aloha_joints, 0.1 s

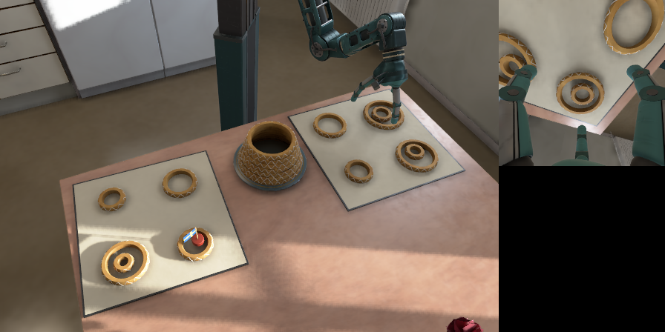R joints 30 23 114 -17 -99 -162, 439 -243 102, -1 0 -100, -56 83 0, 148, tips 0 -84 153, 73 42 152, -73 42 153. Torso joints 735. Base. Camera 310 -1276 948, -18 60 -78, 96 29 0
[0.520, 0.396, 1.986, -0.298, -1.733, -2.833, 1.00, 0.000, -0.084, 0.153, 0.073, 0.042, 0.152, -0.073, 0.042, 0.153, 0.735, 0.000, 0.000, 0.000]

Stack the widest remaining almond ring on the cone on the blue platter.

[0.432, 0.332, 1.950, -0.290, -1.632, -2.797, 1.00, 0.000, -0.084, 0.153, 0.073, 0.042, 0.152, -0.073, 0.042, 0.153, 0.735, 0.000, 0.000, 0.000]
